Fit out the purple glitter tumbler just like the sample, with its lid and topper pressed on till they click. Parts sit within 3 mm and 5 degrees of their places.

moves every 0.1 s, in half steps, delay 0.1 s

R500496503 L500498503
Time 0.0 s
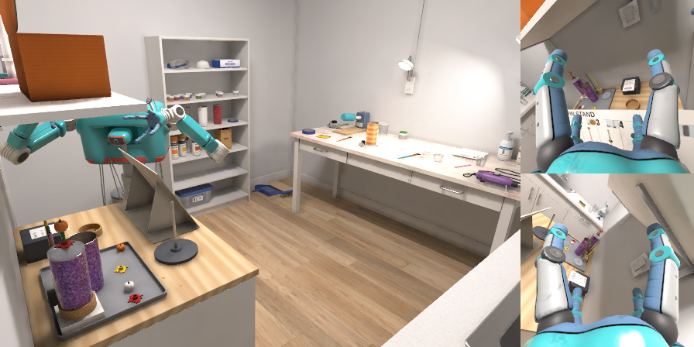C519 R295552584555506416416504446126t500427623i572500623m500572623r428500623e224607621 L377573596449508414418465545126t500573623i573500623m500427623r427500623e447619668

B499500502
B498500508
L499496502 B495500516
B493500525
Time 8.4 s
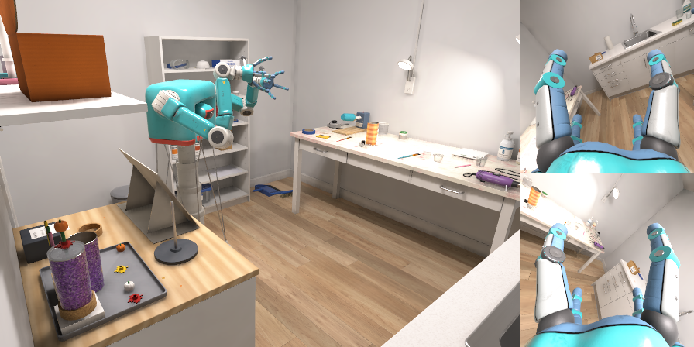C519 R513524655597507525524504403126t500427623i572500623m500572623r428500623e457590621 L529545736565508424431465437126t500573623i573500623m500427623r427500623e477589828

B559499506
B554499506
B550499506
B544500506
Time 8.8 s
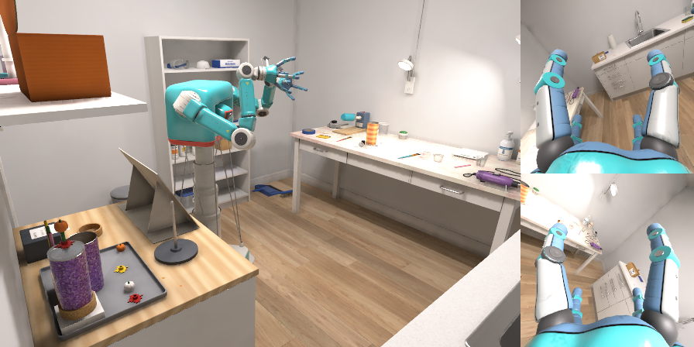C519 R538525649597507524524504403126t500427623i572500623m500572623r428500623e483590616 L554545731565508424430465437126t500573623i573500623m500427623r427500623e502589823

B538500506
B533500506
B528500506
B520500506
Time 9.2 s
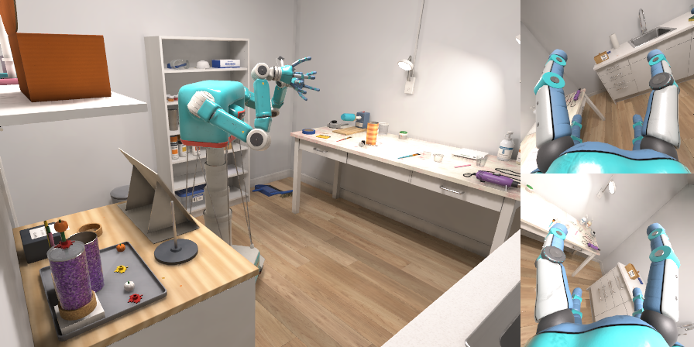C519 R554524646597507524524504403126t500427623i572500623m500572623r428500623e500590612 L569545727565508424430465437126t500573623i573500623m500427623r427500623e519589819

B513500506
B507500504
B504500501
B508500495
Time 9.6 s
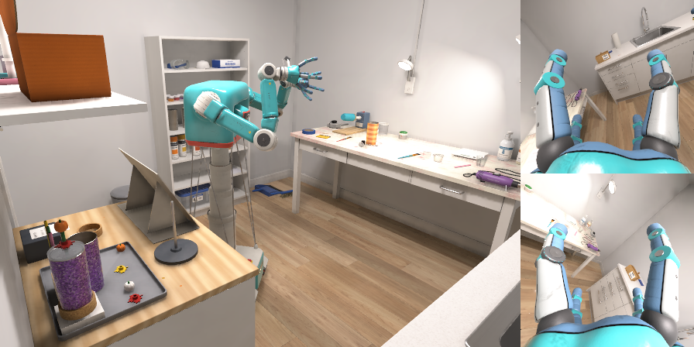C519 R559524646597507525525504403126t500427623i572500623m500572623r428500623e507590611 L574545727565508425431465437126t500573623i573500623m500427623r427500623e525589818

B515500486
B522500477
R503500497 B530499471
L501498498 B537498468
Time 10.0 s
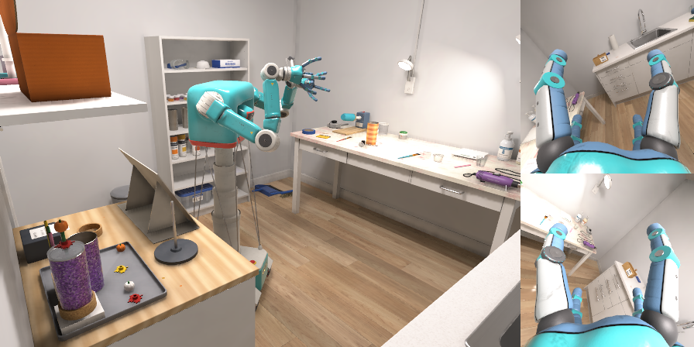C519 R562524641597507521521504402126t500427623i572500623m500572623r428500623e509590608 L580545721562508422429465439126t500573623i573500623m500427623r427500623e535589814

B543497465
B549496461
L500498497 B555495458
B559494457
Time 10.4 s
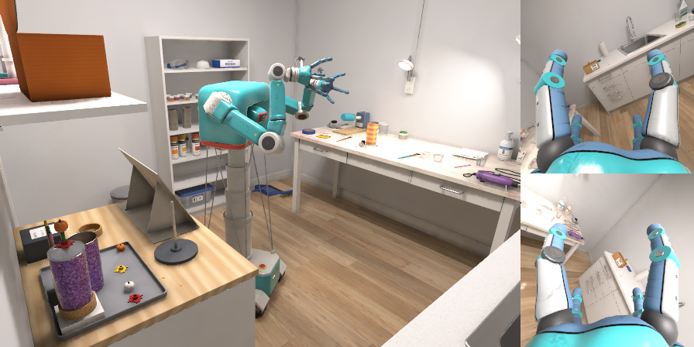C519 R572524619600507506506504400126t500427623i572500623m500572623r428500623e514590596 L602545696550507414420465451126t500573623i573500623m500427623r427500623e567589797

B564493457
B567493458
B568492457
B569491456
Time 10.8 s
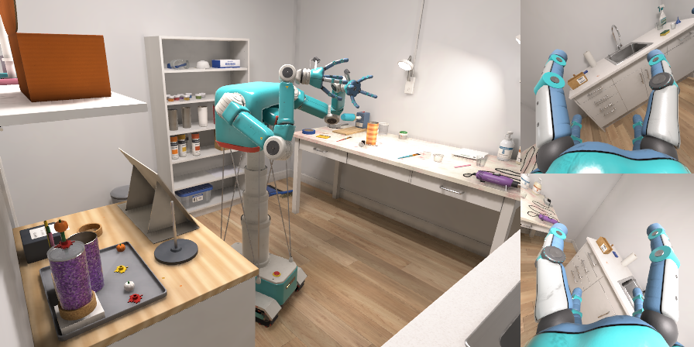C519 R581524589599507487487504401126t500427623i572500623m500572623r428500623e520590579 L625545659532508406412465467126t500573623i573500623m500427623r427500623e609589766

B570489457
R501500496 B569489457
B568488459
B565486462
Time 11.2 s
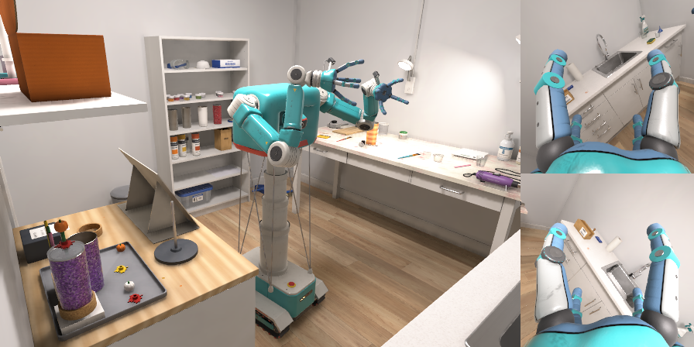C519 R586524557595507468468504405126t500427623i572500623m500572623r428500623e523590559 L643545616513508401407465485126t500573623i573500623m500427623r427500623e648589725

B562485464
B558484467
B555483472
B550482476
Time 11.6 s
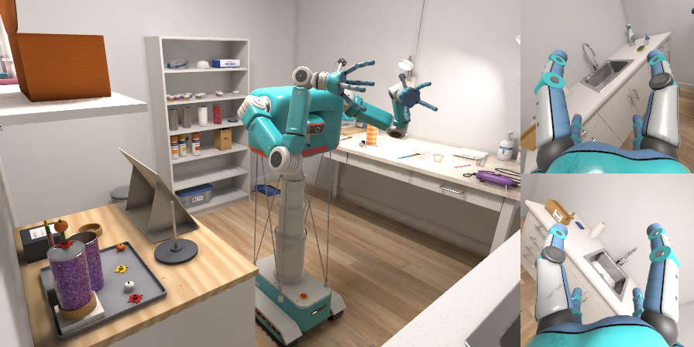C519 R585524528588507453452504412126t500427623i572500623m500572623r428500623e524590540 L652545577496508400406465501126t500573623i573500623m500427623r427500623e676589682

B544481481
B537480488
L497494507 B532479494
B526478500
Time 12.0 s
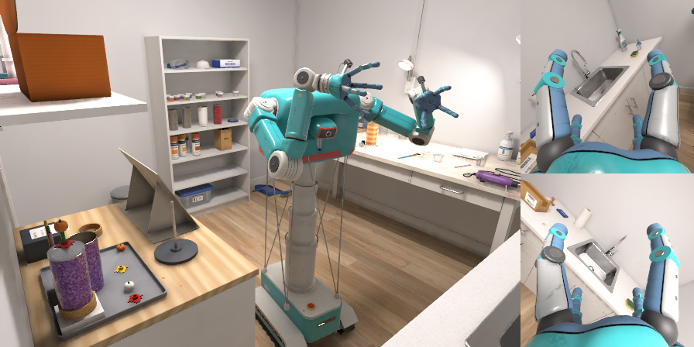C519 R582525508582507443442504418126t500427623i572500623m500572623r428500623e522590527 L654545549485508401407465512126t500573623i573500623m500427623r427500623e691589648

B518477507
R498496506 L498496506 B511477514
R498494509
hold
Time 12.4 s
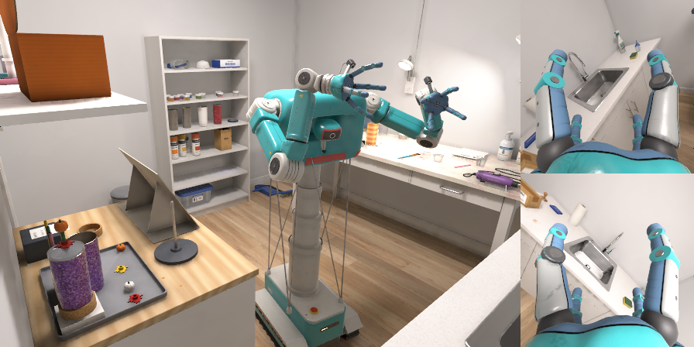C519 R584525502581507441441504419126t500427623i572500623m500572623r428500623e523590522 L656545543483508402407465513126t500573623i573500623m500427623r427500623e695589637

hold
hold
hold
hold
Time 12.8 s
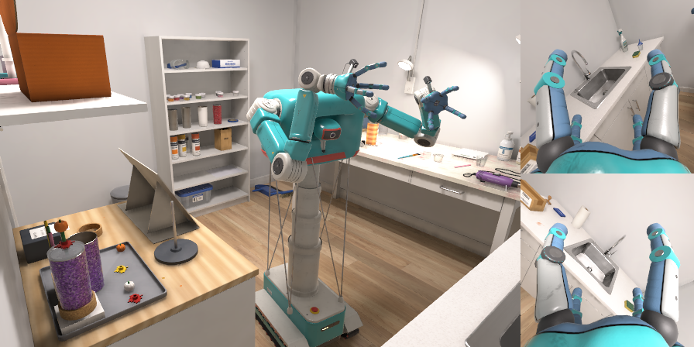C519 R586524503582507443443504418126t500427623i572500623m500572623r428500623e526590521 L657545545485508401407465511126t500573623i573500623m500427623r427500623e695589641

hold
hold
hold
hold
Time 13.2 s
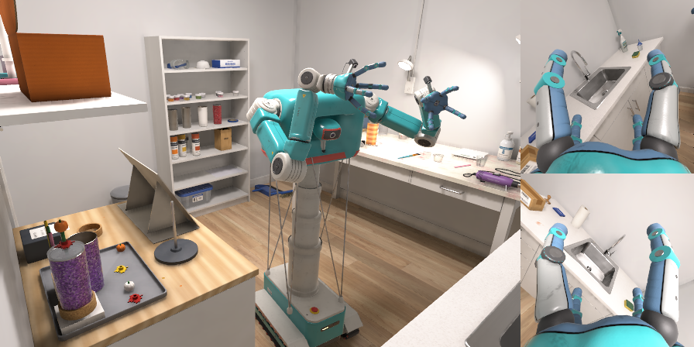C519 R585524503582507443442504418126t500427623i572500623m500572623r428500623e525590521 L657545544485508401407465512126t500573623i573500623m500427623r427500623e695589641

B501500497
B506500486
B516499471
R498500496 L499500494 B523499459
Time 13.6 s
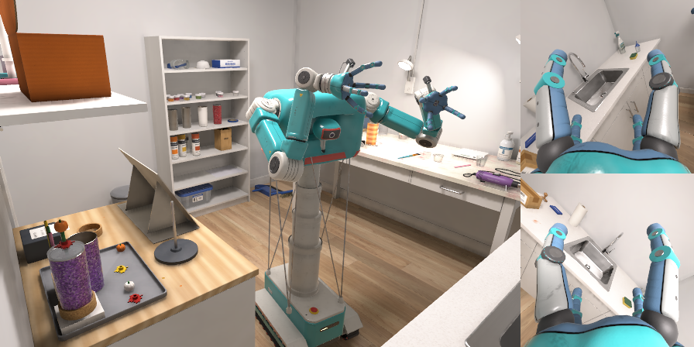C519 R580524503579506439439504421126t500427623i572500623m500572623r428500623e523590522 L654544541480507402408466516126t500573623i573500623m500427623r427500623e695589637

L500502487 B527500455
R502496504 B530499444
B530497445
L495498496 B528495449
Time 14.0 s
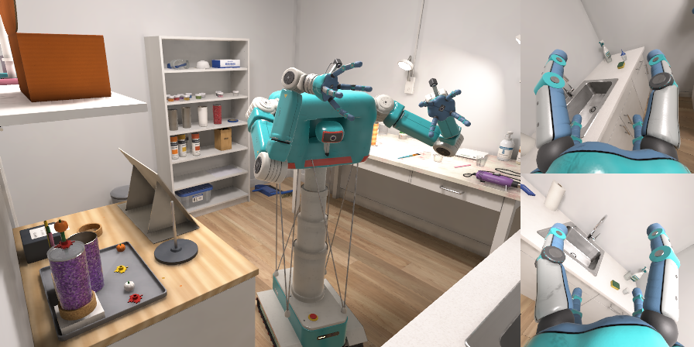C519 R563524489567507426426504433126t500427623i572500623m500572623r428500623e510590519 L642545513463507407412465532126t500573623i573500623m500427623r427500623e700589603

B524493459
B520491477
L502496507 B514489494
R502496504 L502496507 B508488508
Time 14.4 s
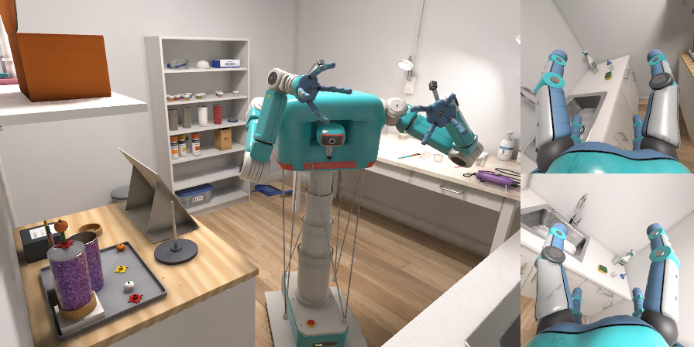C519 R546525481554507416416504446126t500427623i572500623m500572623r428500623e497590521 L627545492449508414418465546126t500573623i573500623m500427623r427500623e699589569

B509488507
B518488497
B530488494
B541490497
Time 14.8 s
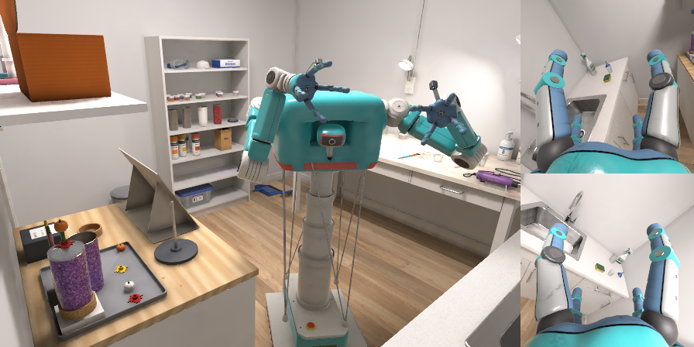C519 R542524479551506414414504449126t500427623i572500623m500572623r428500623e495590518 L624544487446507416420466549126t500573623i573500623m500427623r427500623e698589561

B550491495
B558490491
B562490488
B565491485
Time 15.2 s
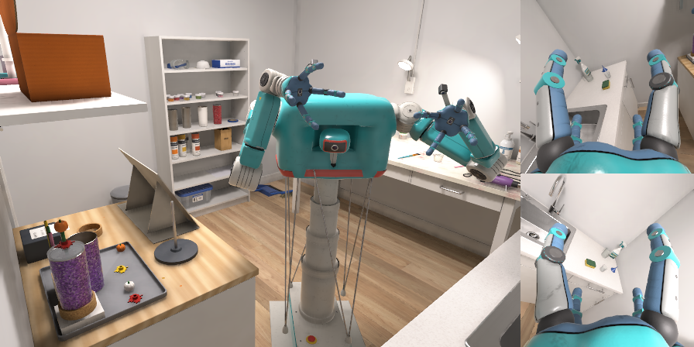C519 R534524458544507411410504456126t500427623i572500623m500572623r428500623e490590504 L616545460440507421424465555126t500573623i573500623m500427623r427500623e696589531

B567491486
B567490488
B563490490
B556491493
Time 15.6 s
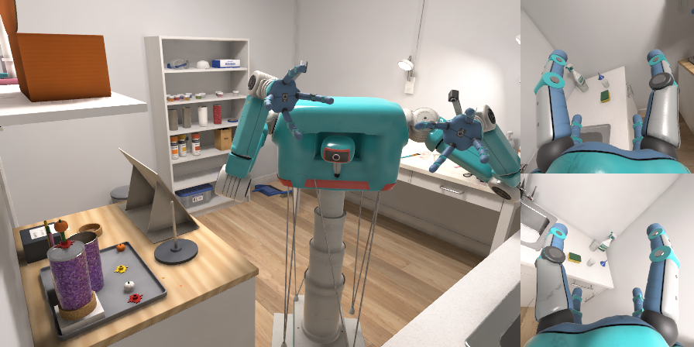C519 R520524434535507406406504466126t500427623i572500623m500572623r428500623e482590485 L603545427431508428430465562126t500573623i573500623m500427623r427500623e690589490

B548490498
B538490504
B528489509
B516489515
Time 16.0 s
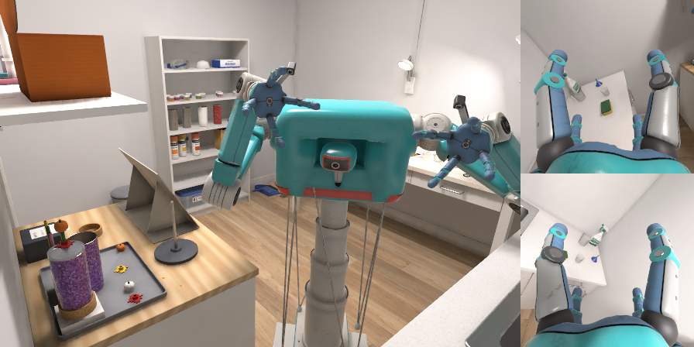C519 R511525419528507404404504472126t500427623i572500623m500572623r428500623e475590471 L592545406427508432435465567126t500573623i573500623m500427623r427500623e683589460

hold
hold
hold
hold
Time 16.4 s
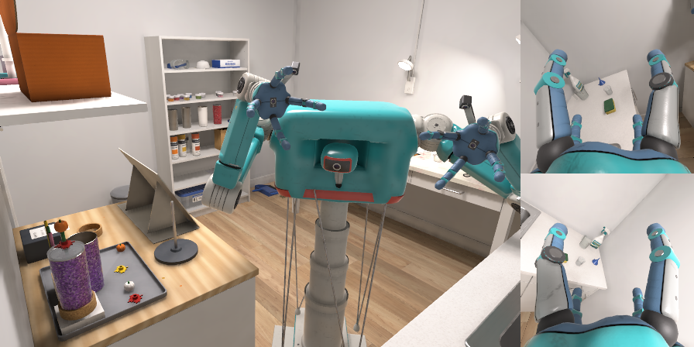C519 R514524416531507405405504469126t500427623i572500623m500572623r428500623e476590465 L596545406429507430433465565126t500573623i573500623m500427623r427500623e684589460

hold
hold
hold
hold
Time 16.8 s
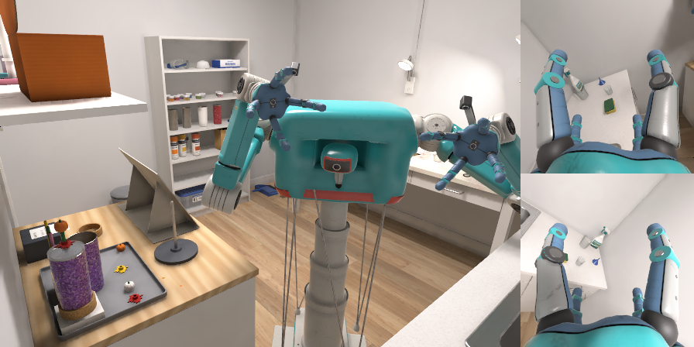C519 R514524415531507405405504469126t500427623i572500623m500572623r428500623e476590465 L596545405429508430432465565126t500573623i573500623m500427623r427500623e684589460

hold
hold
B500500500
R500498503499500504500
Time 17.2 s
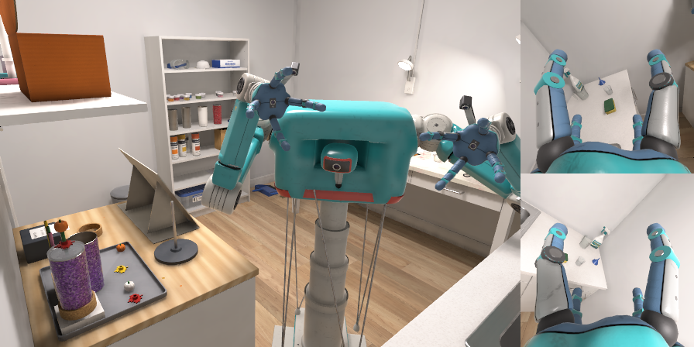C519 R514524415531507405405504469126t500427623i572500623m500572623r428500623e476590465 L596545405429508430432465565126t500573623i573500623m500427623r427500623e684589460

R504498501497500513500
R507498501494498521500
R510500500491498531500
R511504499489498540500
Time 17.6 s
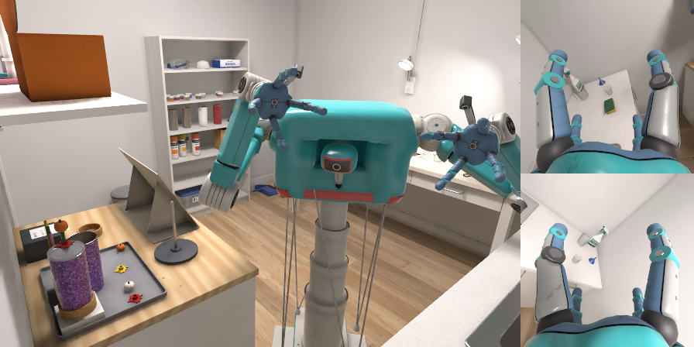C519 R515525415531507405405492469126t500427623i572500623m500572623r428500623e474589465 L596545405429508430432465565126t500573623i573500623m500427623r427500623e684589460

R511506496488498547500
R511510496487498554500
R512516494487496564500
R509522492488496570500e449468513
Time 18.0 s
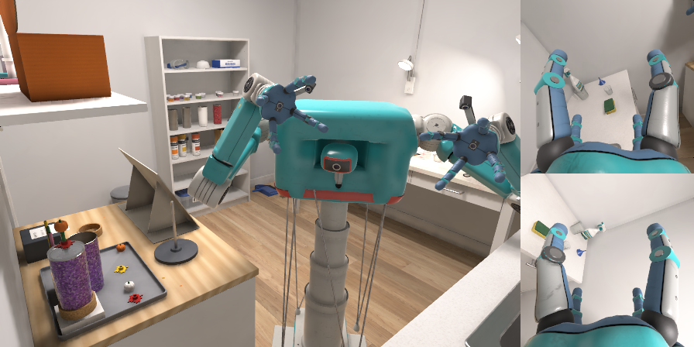C519 R517527414529510405416454470126t500427623i572500623m500572623r428500623e468585466 L596545405429508430432465565126t500573623i573500623m500427623r427500623e684589460

R503528490487496577500e442464518
R497536487487494582500e441462522
R490544484489494586500e443460526
R480552484493494592500e442458530
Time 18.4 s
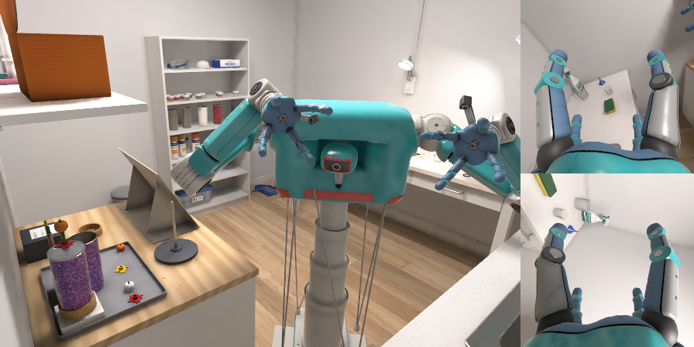C519 R517535411524517404458413474126t500427623i572500623m500572623r428500623e456578470 L596545405429508430432465565126t500573623i573500623m500427623r427500623e684589460

R468560482496492594500e440454536
R454566484500490595500e439452543
R439570484505490599500e441452548
R423572487508490599500e449448551
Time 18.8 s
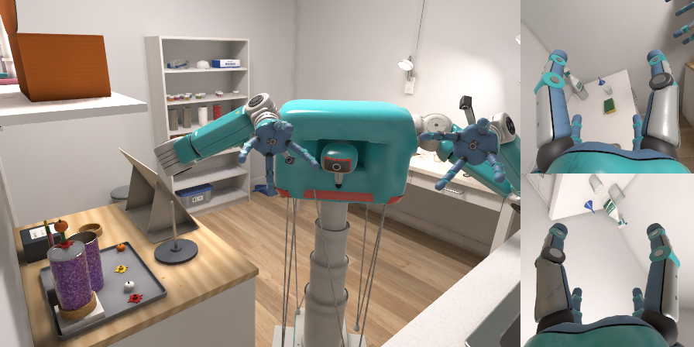C519 R511547407514527405519405476126t500427623i572500623m500572623r428500623e443568477 L596545405429508430432465565126t500573623i573500623m500427623r427500623e684589460

R408576493513490598500e447444560
R392576500519490595500e449446567
R380574511525488590500e456452567
R370570521529488585500e465452572
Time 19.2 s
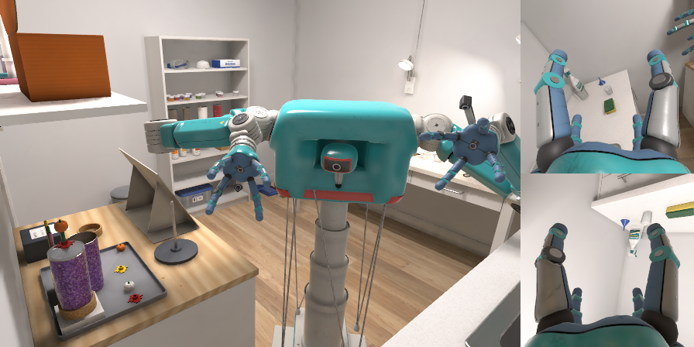C519 R487566405493542409584453472126t500427623i572500623m500572623r428500623e432556490 L596545405429508430432465565126t500573623i573500623m500427623r427500623e684589460

R361566532532488582500e468448577
R357564544537490576500e473454578
R355554555539490570500e479454581
R359552569542490562500e486462578
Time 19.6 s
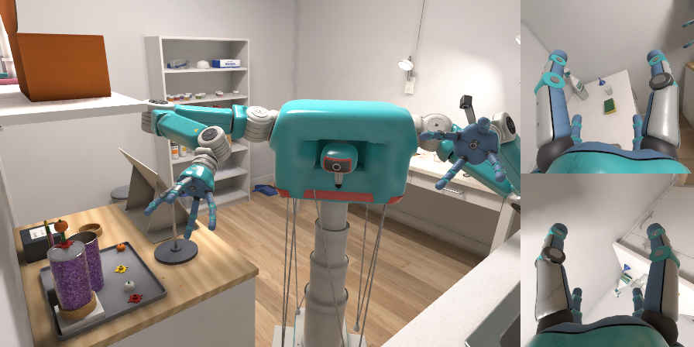C519 R456581413471553420596516476126t500427623i572500623m500572623r428500623e424545507 L596545405429508430432465565126t500573623i573500623m500427623r427500623e684589460

R362546579543490555500e491468578
R371540586545492546500e494470577
R383536591543492540500e499474574
R392532595541492535500e503476572
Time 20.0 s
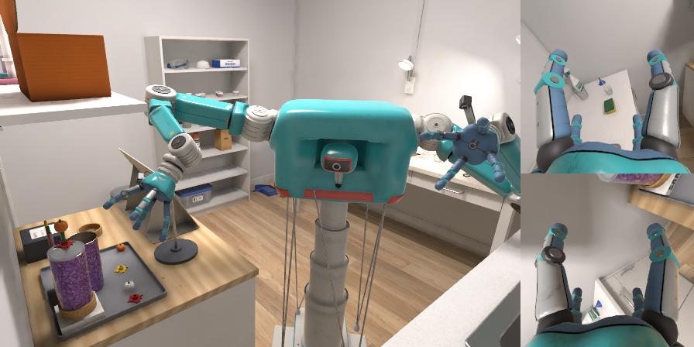C519 R426592430453562437582557494126t500427623i572500623m500572623r428500623e422538525 L596545405429508430432465565126t500573623i573500623m500427623r427500623e684589460

R405528596539492529500
R417524593535494520500
R430522587532496518500
R442518582529496515500
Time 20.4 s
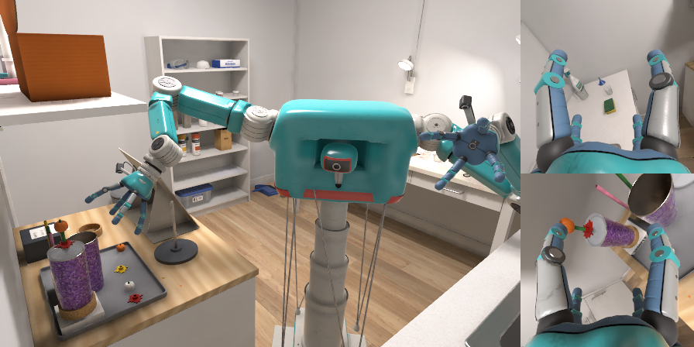C519 R406599451443567452569570517126t500427623i572500623m500572623r428500623e423533540 L596545405429508430432465565126t500573623i573500623m500427623r427500623e684589460

R455516572525496510500e509494546
R464514564521496506500
R473508550515496504500
R480508538512498504500
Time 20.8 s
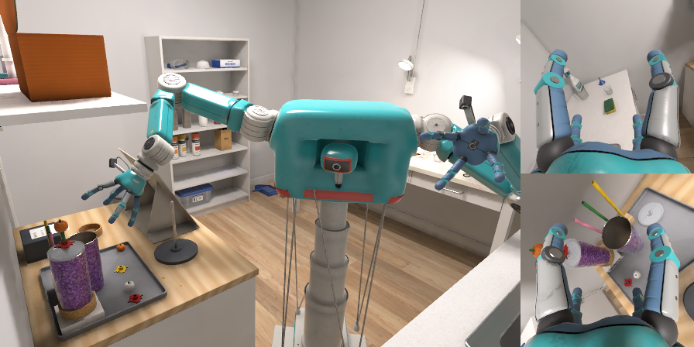C519 R396603466440570462563571531126t500427623i572500623m500572623r428500623e426531549 L596545405429508430432465565126t500573623i573500623m500427623r427500623e684589460

R488504524507500503500
R494500513
hold
hold
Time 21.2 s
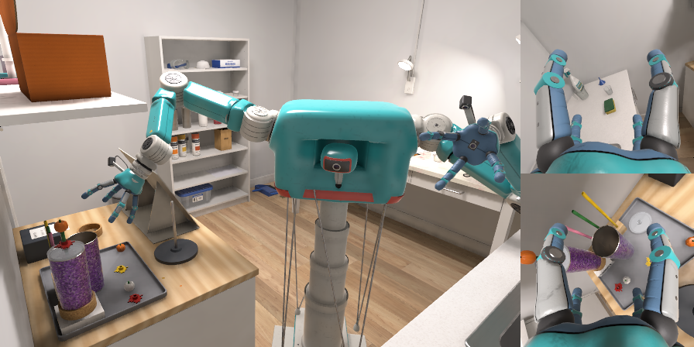C519 R394604471438571465561571535126t500427623i572500623m500572623r428500623e427530552 L596545405429508430432465565126t500573623i573500623m500427623r427500623e684589460

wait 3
R500496500
hold
hold
R502496501
hold
R499498502
R494504498
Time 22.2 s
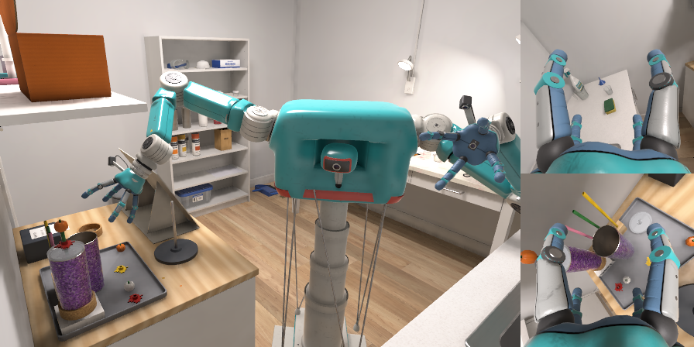C519 R394604471438571465562571535126t500427623i572500623m500572623r428500623e427530552 L596545405429508430432465565126t500573623i573500623m500427623r427500623e684589460

R486514492
R474530484
R463544475
R453556470
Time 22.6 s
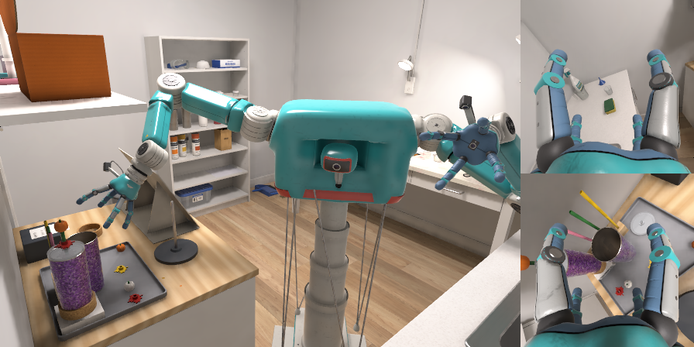C519 R391607469438571465562571535126t500427623i572500623m500572623r428500623e426531549 L596545405429508430432465565126t500573623i573500623m500427623r427500623e684589460

R451560468
R457560473
R465554480
R476540488
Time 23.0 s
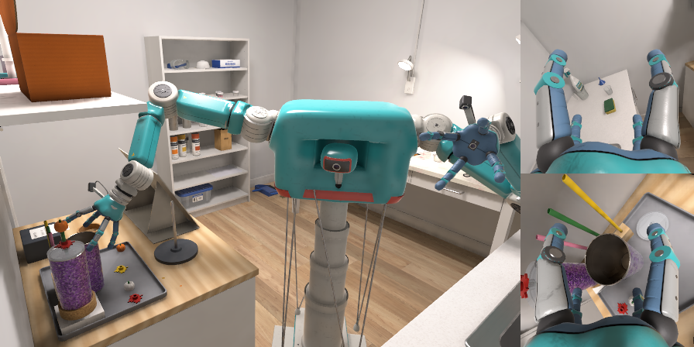C519 R380622461439571465562570535126t500427623i572500623m500572623r428500623e422537536 L596545405429508430432465565126t500573623i573500623m500427623r427500623e684589460

R487524494
R497510497
hold
hold
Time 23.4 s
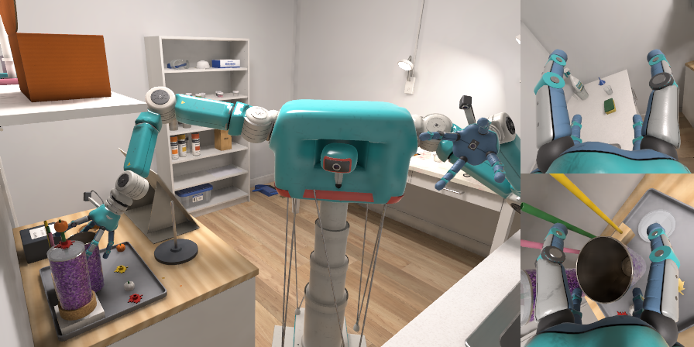C519 R377627460439571465562571535126t500427623i572500623m500572623r428500623e421541531 L596545405429508430432465565126t500573623i573500623m500427623r427500623e684589460

hold
R499496502i496500500r504500500
Ri486500504r514500504
Ri485500504r515500504
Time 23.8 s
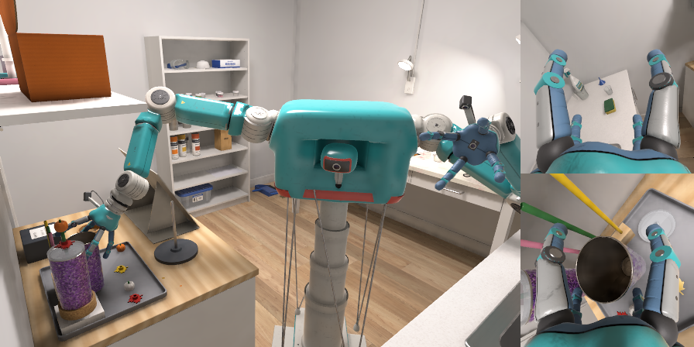C519 R377627460439571465562571535126t500427623i570500624m500572623r430500624e421541531 L596545405429508430432465565126t500573623i573500623m500427623r427500623e684589460

Ri486500502r514500502
Ri491500501r509500501
Ri493500500r507500500
Ri493500499r507500499
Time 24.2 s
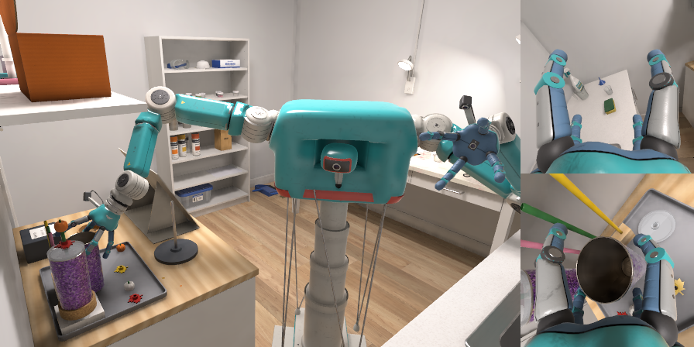C519 R377627460439571465562571535126t500427623i554500627m500572623r446500627e421541531 L596545405429508430432465565126t500573623i573500623m500427623r427500623e684589460

Ri494500499r506500499
Ri494500499r506500499
Ri494500498r506500498
Ri494500498r506500498
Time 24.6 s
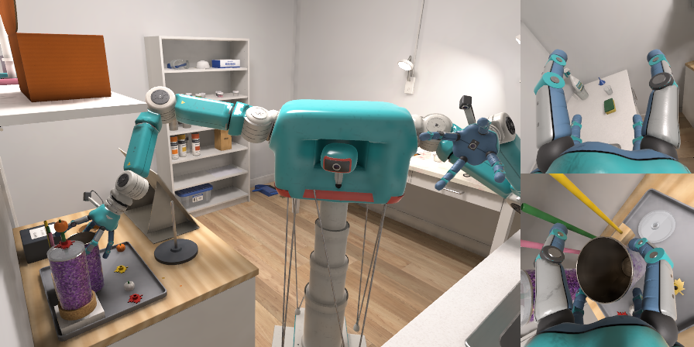C519 R377627460439571465562571535126t500427623i546500626m500572623r454500626e421541531 L596545405429508430432465565126t500573623i573500623m500427623r427500623e684589460

Ri494500498r505500498
R502496501i493500498r506500498
R500488503i492500497r508500497
R498478506500504500500i490500497r510500497
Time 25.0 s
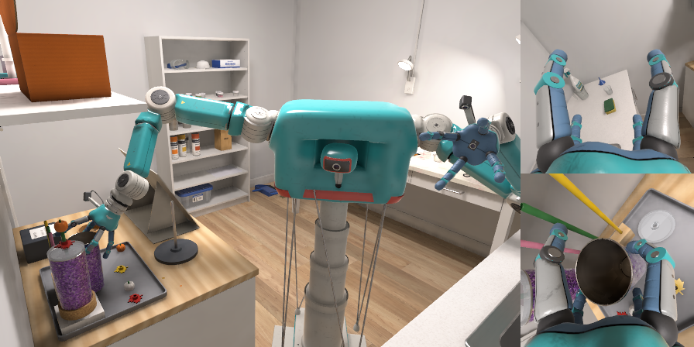C519 R377627460439571465562570535126t500427623i543500624m500572623r457500624e421541531 L596545405429508430432465565126t500573623i573500623m500427623r427500623e684589460

R491470524500510500500i488500497r512500497
R484468546500518500500i485500497r515500497
R472466570500524500500i482500498r517500498
R463466584500528500500
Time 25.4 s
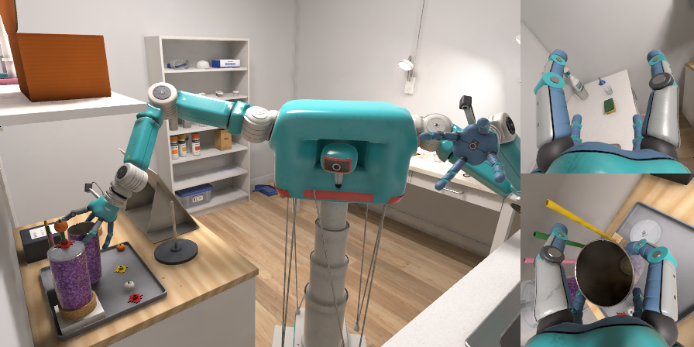C519 R374622467436571471565570529126t500427623i543500622m500572623r457500622e422538536 L596545405429508430432465565126t500573623i573500623m500427623r427500623e684589460

R457470591500530500500
R456478590500530500500
R452482592502530501500
R453484590502530501500
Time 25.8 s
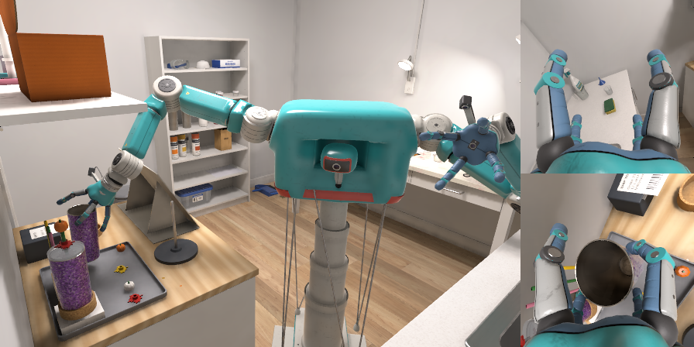C519 R366617484431571484569570515126t500427623i542500623m500572623r457500623e424533545 L596545405429508430432465565126t500573623i573500623m500427623r427500623e684589460

R452486592500530500500e509492528
R452488592500528500500e507498526
R453488590499526502500
R452490592502526501500
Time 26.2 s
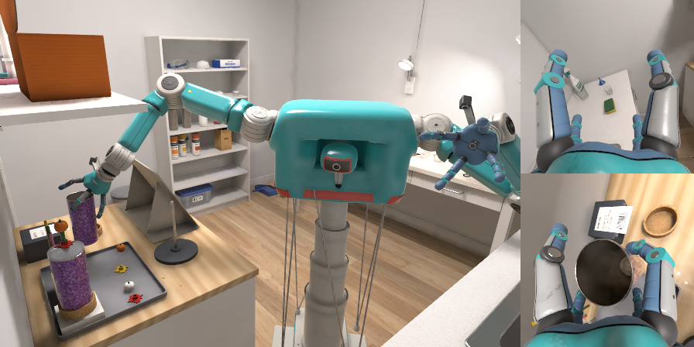C519 R354615507430571502571570498126t500427623i542500623m500572623r457500623e426532551 L596545405429508430432465565126t500573623i573500623m500427623r427500623e684589460

R453488590500524500500
R454488592500524500500
R460486581500522500500
R470488566502516501500
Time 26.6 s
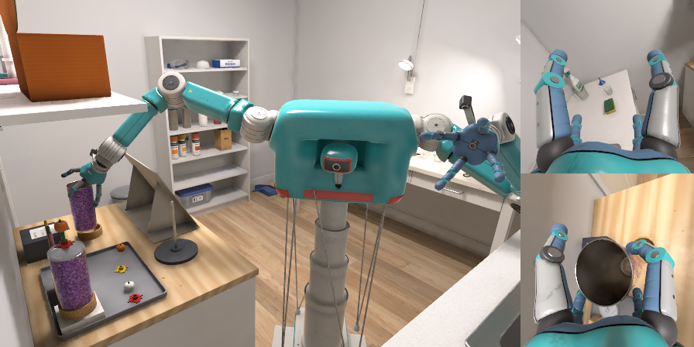C519 R344613527431571515570570485126t500427623i542500623m500572623r457500623e427531553 L596545405429508430432465565126t500573623i573500623m500427623r427500623e684589460

R480490548502510501500
R489490530
R496492515
hold
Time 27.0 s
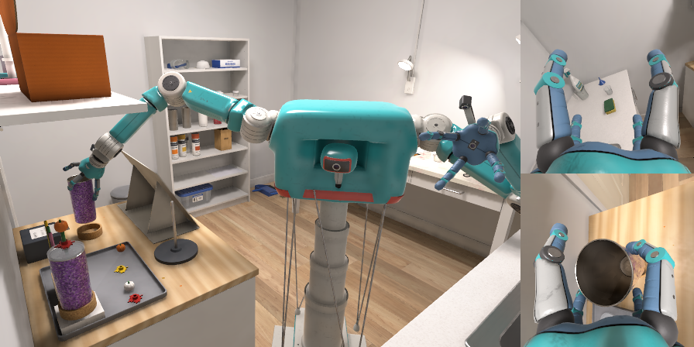C519 R339611536432571519568571481126t500427623i542500623m500572623r457500623e427530553 L596545405429508430432465565126t500573623i573500623m500427623r427500623e684589460

hold
hold
hold
R503508503
